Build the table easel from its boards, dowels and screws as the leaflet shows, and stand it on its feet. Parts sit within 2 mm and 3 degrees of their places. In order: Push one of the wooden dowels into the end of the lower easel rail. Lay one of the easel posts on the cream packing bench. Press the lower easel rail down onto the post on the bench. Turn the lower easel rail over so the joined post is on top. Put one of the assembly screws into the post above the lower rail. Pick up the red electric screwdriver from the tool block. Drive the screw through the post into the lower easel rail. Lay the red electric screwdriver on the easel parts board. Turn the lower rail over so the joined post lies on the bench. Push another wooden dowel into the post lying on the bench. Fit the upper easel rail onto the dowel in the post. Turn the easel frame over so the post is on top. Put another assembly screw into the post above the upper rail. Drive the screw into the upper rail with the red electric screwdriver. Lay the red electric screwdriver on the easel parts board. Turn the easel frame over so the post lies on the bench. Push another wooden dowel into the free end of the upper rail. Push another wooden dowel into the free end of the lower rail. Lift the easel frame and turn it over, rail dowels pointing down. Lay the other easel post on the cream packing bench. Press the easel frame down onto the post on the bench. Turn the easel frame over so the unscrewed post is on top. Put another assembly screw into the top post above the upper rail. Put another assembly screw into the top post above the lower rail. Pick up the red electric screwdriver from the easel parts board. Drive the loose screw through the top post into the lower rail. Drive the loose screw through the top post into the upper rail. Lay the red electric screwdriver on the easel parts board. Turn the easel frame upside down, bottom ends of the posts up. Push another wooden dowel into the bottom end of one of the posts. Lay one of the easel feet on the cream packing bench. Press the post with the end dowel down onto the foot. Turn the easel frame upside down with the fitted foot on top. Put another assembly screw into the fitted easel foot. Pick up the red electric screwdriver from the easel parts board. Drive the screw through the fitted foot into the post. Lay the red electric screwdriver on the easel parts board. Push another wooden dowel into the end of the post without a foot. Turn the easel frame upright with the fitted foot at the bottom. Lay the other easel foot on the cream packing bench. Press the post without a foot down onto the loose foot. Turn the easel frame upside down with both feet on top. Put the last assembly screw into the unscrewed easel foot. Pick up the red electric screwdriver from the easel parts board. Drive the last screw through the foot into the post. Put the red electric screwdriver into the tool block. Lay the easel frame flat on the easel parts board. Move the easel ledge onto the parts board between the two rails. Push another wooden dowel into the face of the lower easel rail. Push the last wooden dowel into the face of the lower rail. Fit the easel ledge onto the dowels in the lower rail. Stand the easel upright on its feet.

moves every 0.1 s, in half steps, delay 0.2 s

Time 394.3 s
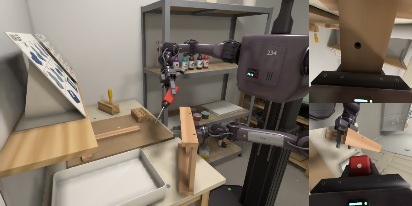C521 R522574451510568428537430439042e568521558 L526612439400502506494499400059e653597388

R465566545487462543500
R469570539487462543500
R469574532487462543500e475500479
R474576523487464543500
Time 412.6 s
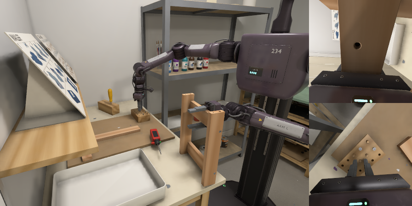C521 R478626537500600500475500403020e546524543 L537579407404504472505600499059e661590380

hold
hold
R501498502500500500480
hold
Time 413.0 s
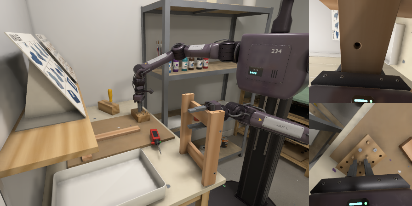C521 R478627537500600500475500403020e545525543 L537579407404504472505600499059e661590380

hold
hold
hold
hold
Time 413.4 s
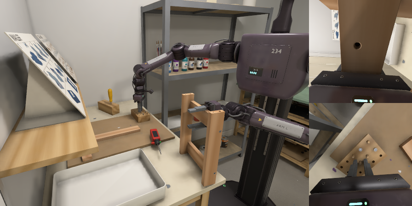C521 R478627537500600500475500403007e545525542 L537579407404504472505600499059e661590380

hold
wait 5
R500490500
R500480500
R502466499
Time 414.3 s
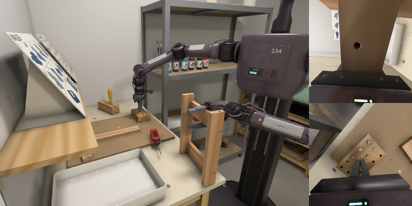C521 R478626537500600500475500403006e545524543 L537579407404504472505600499059e661590380

R501452493
R496442480
R488436464502502499500
R481436442502506499500
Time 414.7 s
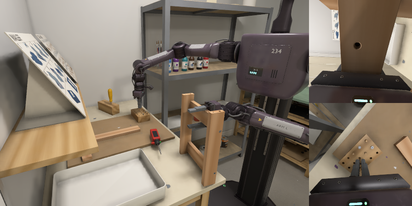C521 R478617535500600500475500403006e547522545 L537579407404504472505600499059e661590380

R478438428500506500500
R483442421500506500500
R494444420500508500500e480476466
R512448424499508498500e489474479
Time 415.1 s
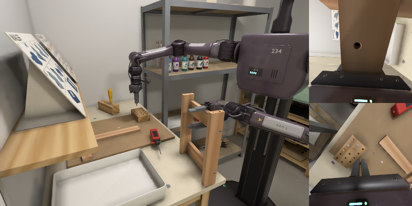C521 R473603520500600500471500404006e543519539 L537579407404504472505600499059e661590380

R527448427500506500500e497472490
R546452428500506500500e509464504
R560456430497506499500e515458510
R569458434499508498500e515462510
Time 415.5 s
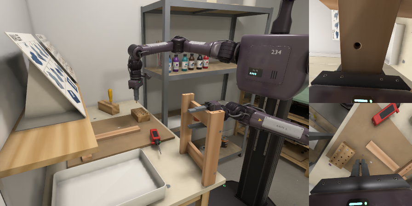C521 R479592504499600500466500406006e543512538 L537579407404504472505600499059e661592380

R575460436499508498500e512464505
R577460435499506498500e513462502
R577460432499506498500e509462495
R577460432499506498500e506462490
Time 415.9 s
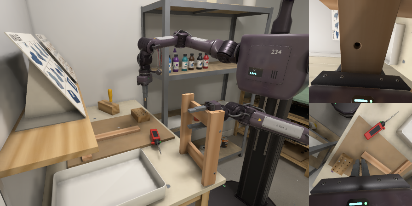C521 R494583489499600500461499408006e546504540 L537579407404504472505600499059e661591380

R576460433499506498500e503462485
R576458433499508498500e500464479
R576458433499508498500e498466474
R575458431500506500500e498462470
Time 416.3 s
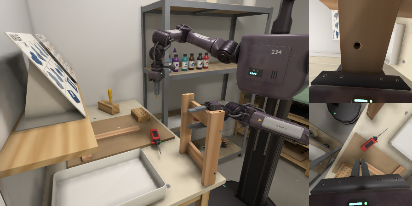C521 R511574475500600500456499410006e548496538 L537579407404504472505600499059e661591380

R575460431499506498500
R575460431499506498500
R573458432497506499500e499458455
R568452432497506499500e511442451
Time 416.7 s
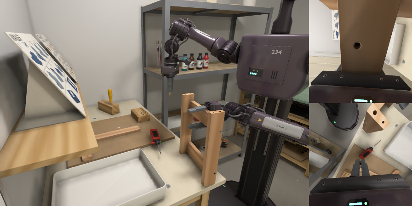C521 R528565460499600500451500413006e548488531 L537579407404504472505600499059e661591380

R563448435499506498500e516442449
R553448441499506498500e512456451
R540452447e508466455
R526468459497504499500e508474464
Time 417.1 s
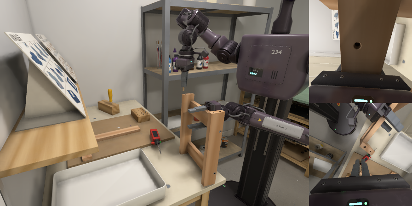C521 R541555447499600500447499415006e551477521 L537580407404504472504600500059e661592380

R516488474e508482476
R508500489e506488486
R501506497499500498500e503492494
R501506502
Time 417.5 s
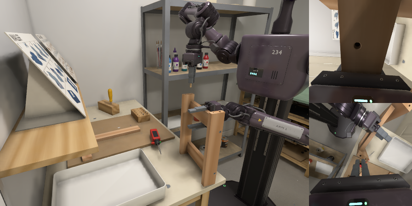C521 R545551441499600499445499416006e553472516 L537580407404504472504600500059e661591380

R501502502
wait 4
R500500504
hold
hold
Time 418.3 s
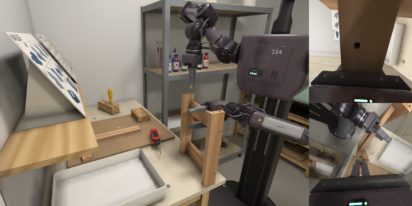C521 R545552440500600499445499417006e553472516 L537580407404504472504600500059e661591380

hold
R501504502
R501510502501500502500
R503518501
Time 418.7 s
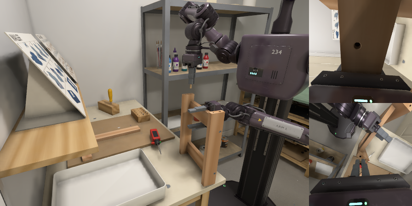C521 R545552441500600499445499417006e553472516 L537580407404504472504600500059e661591380

R504524500502500504500
R503526501
R503524501
R501522502
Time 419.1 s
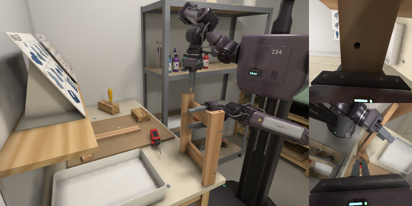C521 R545557441498600500445499417006e551473514 L537580407404504472504600500059e661591380

R502518504
R501514502
R501514502
hold
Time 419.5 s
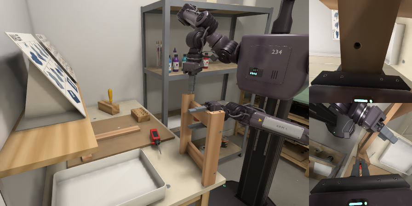C521 R546560441498600500445499417006e550475514 L537580407404504472504600500059e661591380

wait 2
R501508502500500500514
R501506502
R501504502
hold
